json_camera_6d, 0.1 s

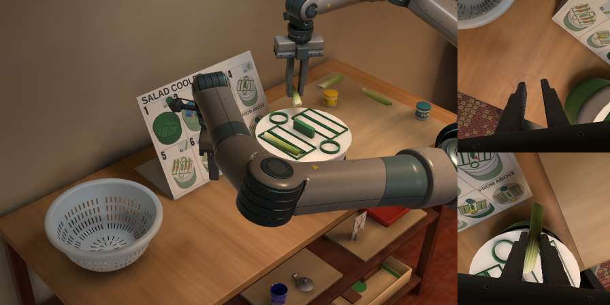R 187 -174 1845, -2 81 59, 99 -8 13, 22. L -32 41 1565, 2 67 74, 12 -74 67, 26. Base. Camera 1172, 2 -81 -59
{"right": {"position": [0.187, -0.174, 1.845], "rotation": [-0.153, -0.588, 0.794, 0.988, -0.075, 0.135], "gripper": 0.022}, "left": {"position": [-0.032, 0.041, 1.565], "rotation": [-0.993, -0.077, 0.092, 0.119, -0.737, 0.666], "gripper": 0.026}, "base": [0.000, 0.000, 0.000]}

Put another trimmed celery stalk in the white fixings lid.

{"right": {"position": [0.179, -0.137, 1.781], "rotation": [-0.395, -0.549, 0.736, 0.918, -0.219, 0.329], "gripper": 0.020}, "left": {"position": [-0.033, 0.042, 1.565], "rotation": [-0.993, -0.077, 0.092, 0.119, -0.737, 0.665], "gripper": 0.026}, "base": [0.000, 0.000, 0.000]}
